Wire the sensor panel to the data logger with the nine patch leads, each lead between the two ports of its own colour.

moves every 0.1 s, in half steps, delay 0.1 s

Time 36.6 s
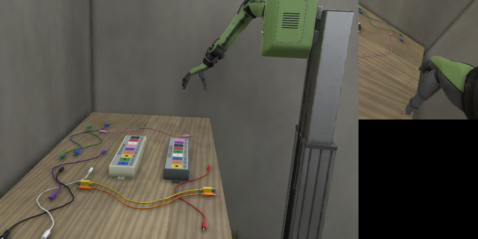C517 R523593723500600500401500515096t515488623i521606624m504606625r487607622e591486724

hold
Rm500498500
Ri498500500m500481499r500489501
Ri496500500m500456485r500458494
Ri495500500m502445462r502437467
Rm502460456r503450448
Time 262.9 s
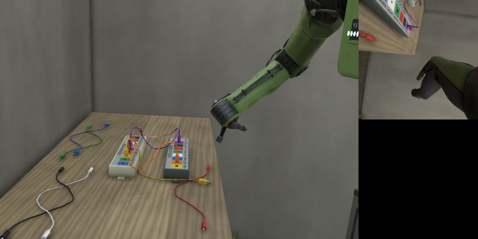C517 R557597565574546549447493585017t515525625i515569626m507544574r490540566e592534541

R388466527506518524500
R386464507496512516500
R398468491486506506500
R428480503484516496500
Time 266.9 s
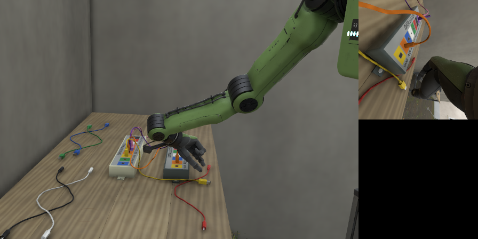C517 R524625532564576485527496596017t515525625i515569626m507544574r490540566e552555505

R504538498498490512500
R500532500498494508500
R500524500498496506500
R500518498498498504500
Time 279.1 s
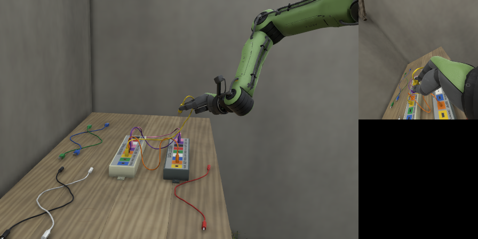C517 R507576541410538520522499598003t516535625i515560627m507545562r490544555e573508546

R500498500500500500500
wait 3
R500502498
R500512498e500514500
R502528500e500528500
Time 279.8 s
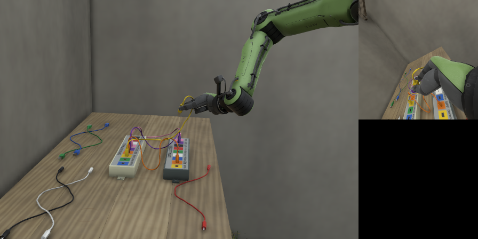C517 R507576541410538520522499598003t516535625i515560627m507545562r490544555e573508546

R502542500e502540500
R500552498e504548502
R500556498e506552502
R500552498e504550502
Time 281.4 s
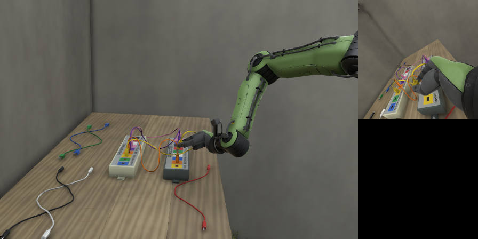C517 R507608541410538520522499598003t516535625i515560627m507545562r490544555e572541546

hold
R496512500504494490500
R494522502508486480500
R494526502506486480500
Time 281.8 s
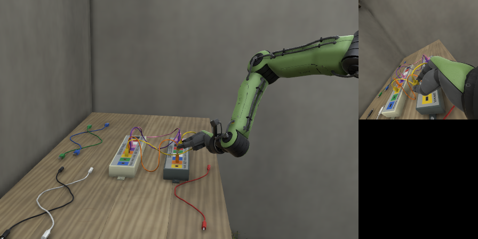C517 R507610541411542518518496598003t516535625i515560627m507545562r490544555e572540546

R496526502504488482500
R496526502502490484500
R496522502500492488500
R498522500496494492500
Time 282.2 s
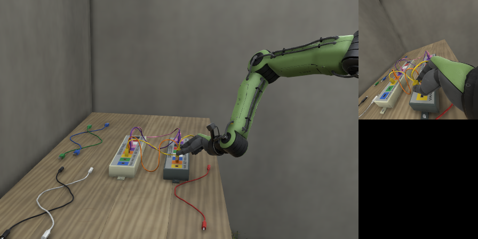C517 R506616541416553512509492599003t516535625i515560627m507545562r490544555e573540546

R500520502494498494500
R500512502
hold
hold
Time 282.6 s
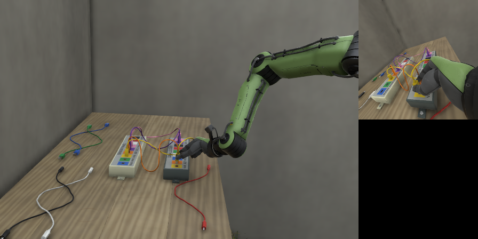C517 R506619542418556509507494600003t516535625i515560627m507545562r490544555e574541547

hold
R502502498498496498500
R502506498
R500508498498498498500
R500510500498500498500
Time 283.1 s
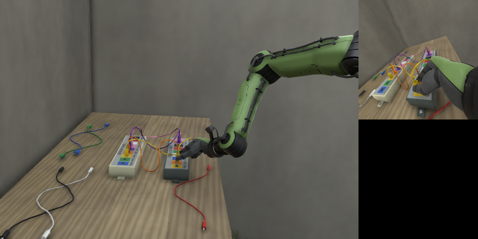C517 R506620541418557507505495600003t516535625i515560627m507545562r490544555e574540547

R500508500498500498500
R500506500498500498500
R500504500
R500502500
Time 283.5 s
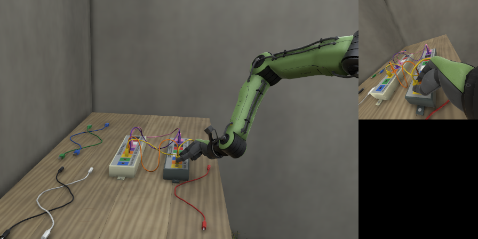C517 R506622541419558506505497600003t516535625i515560627m507545562r490544555e575542547

hold
Rt501520493i504478491r500500501
Rt502524491i505474489
R498502502500498498500t502527489i505471487
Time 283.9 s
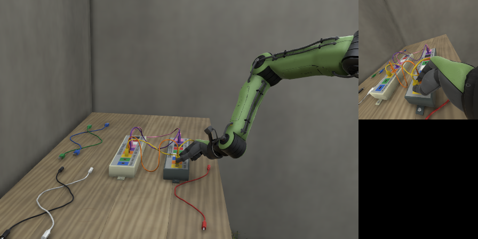C517 R506622541419558506505497600003t516535625i515560627m507545562r490544555e575542547

R496504502500496498500t503530487i506469485
Rt503533485i506466483
R498502502i506466483
hold
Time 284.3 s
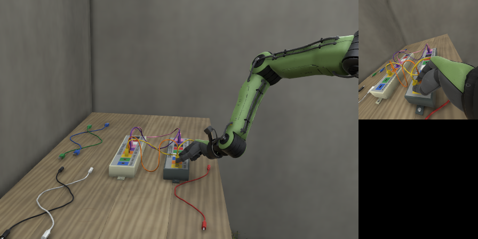C517 R506622541419559504503497600002t516535625i516559626m507545562r490544556e575541547

hold
R496506500498500498500
R494510500
R496508500498500498500
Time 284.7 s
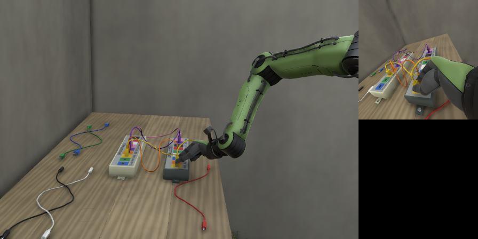C517 R505623542420560504503498600002t516535625i515559626m507545562r490544556e575542547

hold
hold
hold
R496510500498500498500t505541478i509458475
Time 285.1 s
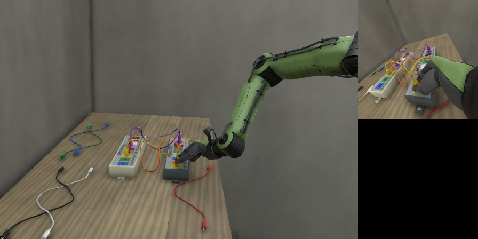C517 R505623541420560504503498600002t516535625i515559626m507545562r490544556e575543547

R494514498498502496500t505543475i510457472
R494516498498502496500t505543475i510456472
R494516496498500496500
R494514498
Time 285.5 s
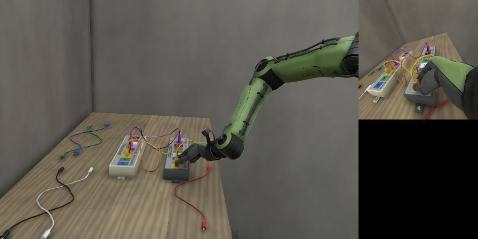C517 R505625541421561504504498600000t517538624i515562627m507545563r490544556e577545547

hold
hold
R496508500500498498500t503535480i509456475m500500501r500499501
R498504500502498498500t500518492i504473489m500498503r500498504
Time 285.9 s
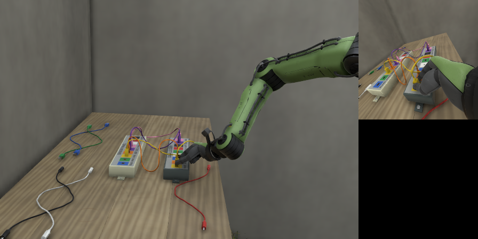C517 R505625541421562505504498600000t518539623i516563627m507545563r490544556e577546547

R498504500502498498500t498495499i500496497m499499506r500497507
Rt497488501i498505499m499499507r500499505
Rt496487501i497506499m500500506r500499506
Ri498505499m500501504
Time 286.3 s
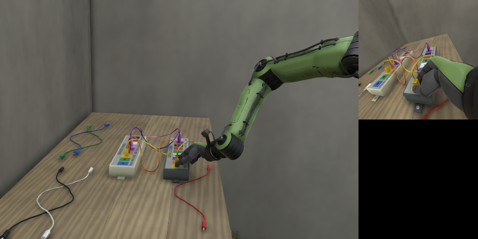C517 R505625541422563504503497600008t516531624i516565625m506544569r490541562e577545547

Rt500497500m500500502
R502498500i499500500m500500502
R506494502504500500500
R510486500510498498500t500501500i500499501m500500502
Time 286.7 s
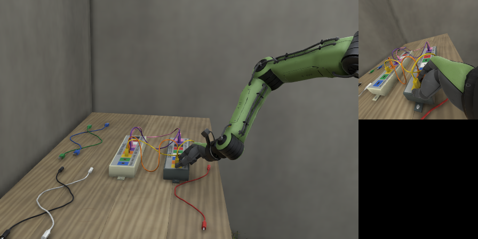C517 R505625541422562505503497600015t515526624i515568625m506544573r490540566e577545547

R516474498518496498500
R522458498526496498500
R524440498532498504500
R522424498536502510500
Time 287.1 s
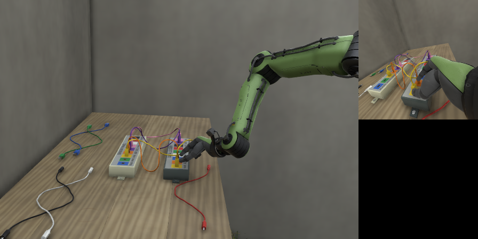C517 R509618541423562512500481598014t515526624i515567626m506544574r490540566e574541547

R518412502536508520500
R512404508532514530500
R506416514516512542500
R502436520498508552500
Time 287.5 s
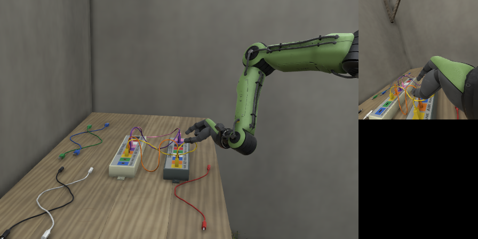C517 R512599542415543531512459590014t515526624i515567626m506544574r490540566e567534544

R498456526484506554500
R496470530476504554500
R494472534476502554500
R494472530476502554500
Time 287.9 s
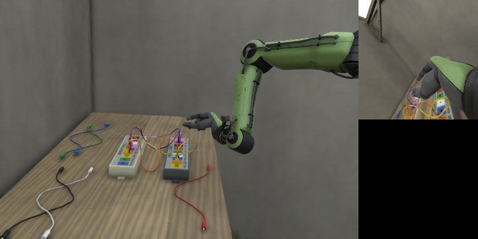C517 R511589548405510531528478593014t515526624i515567626m506544574r490540566e565531542

R496478512470500550500
R502488490464496544500
R508496472458492540500
R510500462458492534500
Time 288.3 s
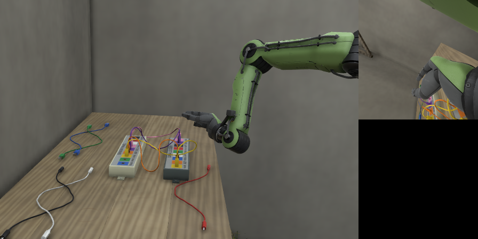C517 R511584549406483531529512595014t515526624i515567626m506544574r490540566e565531542

R512508458474492508500
R516516458492490484500
R514514470502492480500
R506508482502496486500
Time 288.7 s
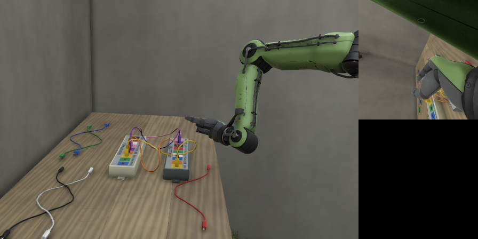C517 R514586540405485528523528593014t515526624i515567626m506544574r490540566e565532542

R502504492502498494500
hold
hold
R500500500500500500500
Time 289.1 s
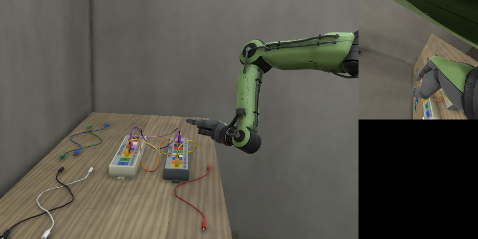C517 R514587539404489526523526594014t515526624i515567626m506544574r490540566e565532542

Rt500496501i500506501
Rt499484503i499518502
Rt500472501i500530500
Rt500468498i500530497
Rt501477496i501520496
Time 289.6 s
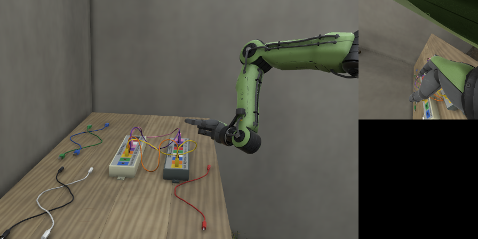C517 R514587539404489526523526594048t515505627i514592627m506544574r490540566e565532542

hold
hold
hold
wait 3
R500496494490500512500t500511502i500495502
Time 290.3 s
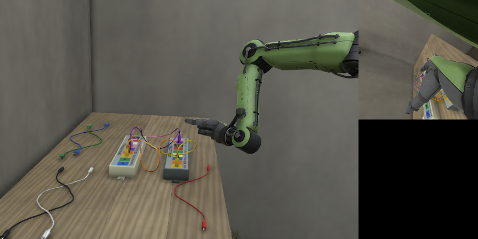C517 R514587539404489526523526594072t515488623i515606624m506544574r490540566e565532542

R502492490476500524500t500516501i500489502
R504490482466500532500t500516497i500489501
R506492474456500536500t500511492i500488496
R514494454450498532500t501512484i500489491
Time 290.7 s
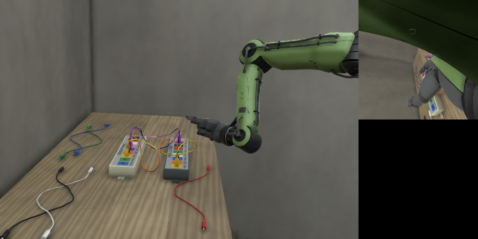C517 R515585537407479529518543589051t515503624i515595626m506544574r490540566e564532541

R521498436446494522500t501509486i501486483
R521508430444494514500t501512490i501489486
R519520432440496510500t500511496i501490492
R515528438438498511500i501491498
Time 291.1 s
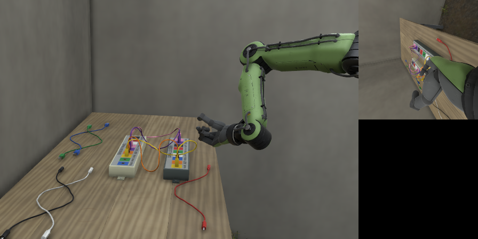C517 R518585525410475537505576564029t517517608i516577610m506544574r490540566e565534542

R512532442440498510500t500502500i501495500
R510532444440500508500i501495500
R512532442440502508500
R512532440438504509500t500502500i500498500
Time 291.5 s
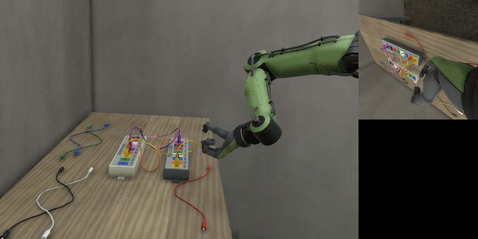C517 R521592512412487546497597523018t517524607i517569608m506544574r490540566e570541544

R509532438438506507500t500502499i500497499
R507528436440508506500t501508498i501492497m500500497r500500498
R507526436440510504500t500501499i500499499m500499500r500499500
R507524432438510505500t500500501i499503501m500500501r500500501
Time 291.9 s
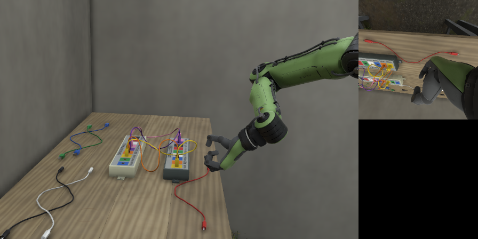C517 R523599499415505552491597477013t517526606i518564607m506544574r490540565e575551544

R507520430438510503500i499505502
R507518430440512502500
R505514428440514500500
R505510426440514498500
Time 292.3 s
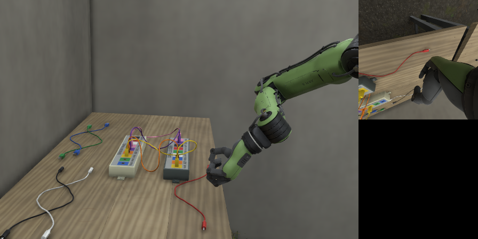C517 R525605484419527553485576437014t517527607i517567608m506544575r490540566e580561542

R505506426440514498500
R505502424440514496500
R505498424440514496500
R503492422440514494500
